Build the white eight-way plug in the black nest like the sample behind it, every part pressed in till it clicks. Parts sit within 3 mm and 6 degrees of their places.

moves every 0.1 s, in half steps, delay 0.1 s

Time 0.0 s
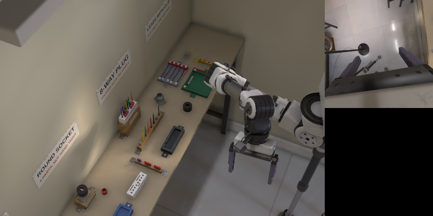C552 R557794416495591459411515543110e541791513

hold
R498500499
R493500493497504500500
R483502483493508500500e505494503
R469504471488514499500e507492507
R455504460484520501500e509488509
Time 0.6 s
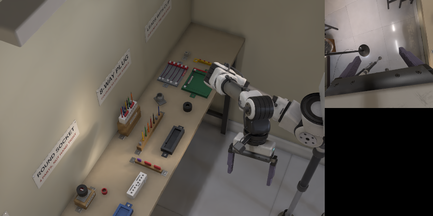C552 R555794414494590457413516546110e542790514

R440506453479524502500e511490513
R426506449476528503500e512488514
R408508449472532505500e514488518
R393508451469534510500e518484520
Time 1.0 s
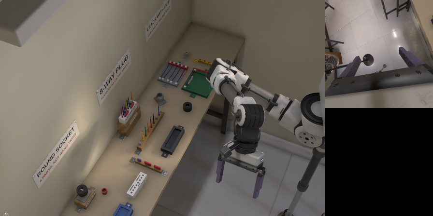C552 R542795404484583446422523558110e544787516

R381508457468534514500e519482521
R371510467466532517500e521482522
R366512478466528520500e524478525
R367514494467524523500e526480526
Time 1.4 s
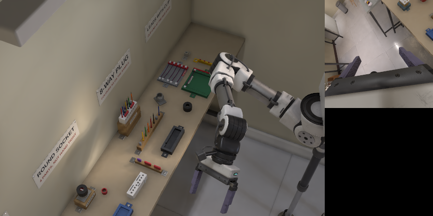C552 R517797395463567435434531569110e548783520

R373516510468520524500e529480528
R382520524471512526500e530480526
R397528537477504525500e532480528
R416536548483498524500e531480525
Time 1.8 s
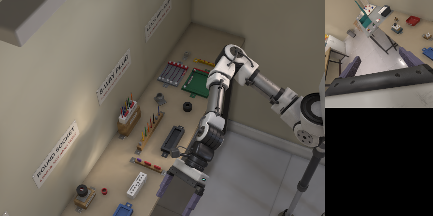C552 R491801398446545429437535569110e553779525

R436544555488494521500e531480525
R457554560493488517500e531482522
R475562566496482512500e529484521
R492568570501480508500
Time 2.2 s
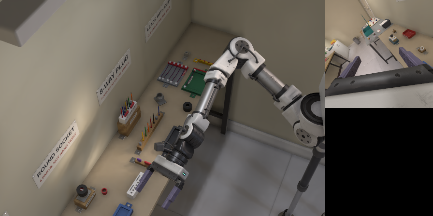C552 R479811409445531422429531563110e560775530

R508572572505478503500e529484518
R518572572507478497500e527482514
R526570570509480494500e525482510
R530564565510482493500e521484508
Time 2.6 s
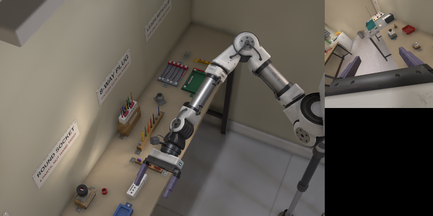C552 R480825424457533416420528552110e565773533

R530556558509484491500e517486504
R525544547509488491500e514490505
R521532537507492493500
R514520522503494495500
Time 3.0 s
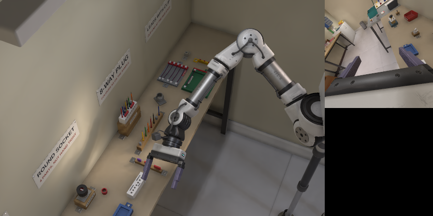C552 R486836435467540414416530546110e568771535

R507510510
hold
hold
hold
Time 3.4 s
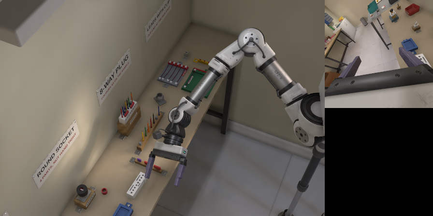C552 R487837437469541414416531544110e569771535

R480514515509500501500e490500493
R457530529518498503500e479506488
R438544542527498504500e468508480
R432554547533498506500e464504472
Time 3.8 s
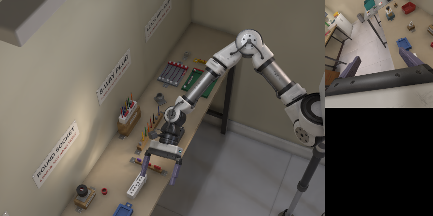C552 R480843442470549418415524546110e565772533

R430558551537498507500e460508469
R432564550537496507500e458518470
R441572544537496507500e458522470
R452578537535498506500e461526472
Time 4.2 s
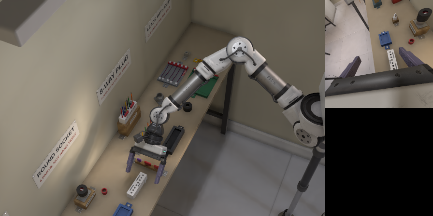C552 R466856452469567432413508548110e557775527

R469570522525500506500e472530485
R485554511e481532496
R495532504504500501500e490522500
R500514500e496508499
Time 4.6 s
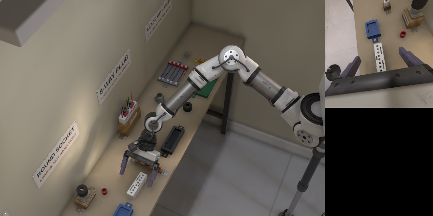C552 R462867455468574440412501548110e552781525

R501504498e498502499
Re502500501
hold
hold
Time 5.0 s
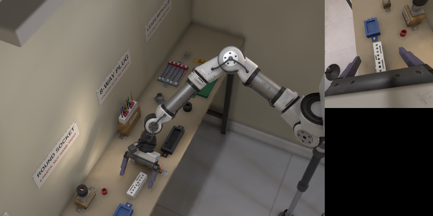C552 R462868455468574441413501548110e552782525

R502514494498502499500
R504530491
R503536492499502502500
R501528498
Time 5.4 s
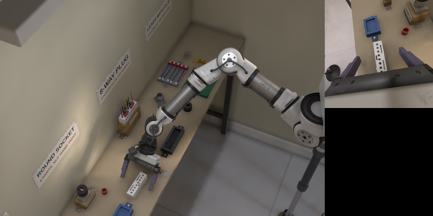C552 R463872454467573440413501549110e551785525

R502514501500500500500
hold
R500500500
R500500500500500500460
R500500500500500500460
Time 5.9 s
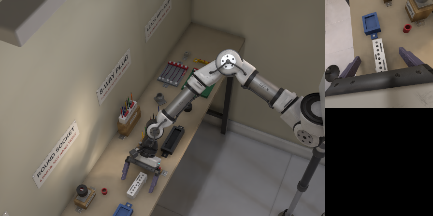C552 R463874454467573440413501549110e551786525

R500500500500500500460
hold
R500500500500500500460
R500500500500500500460
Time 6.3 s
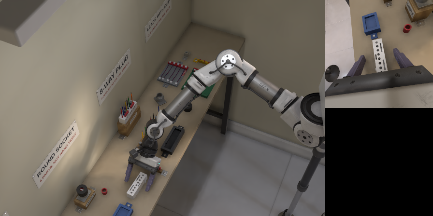C552 R463874454467573440413501549061e551786525

R500500500500500500460
R500500500500500500460
hold
hold
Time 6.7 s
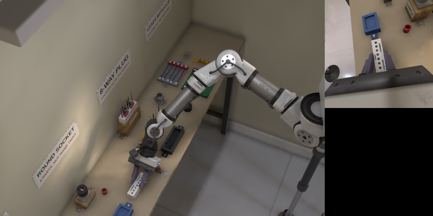C552 R463874454467573440413501549027e551786525

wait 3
Re505520513
Re510536524
R497500500e514548529
Re511550525
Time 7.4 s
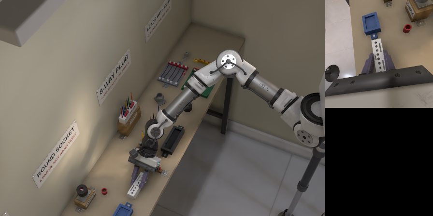C552 R463874454467573440413501549027e552792529

R498500499e514552525
Re514552522
Re515558520
Re513566519
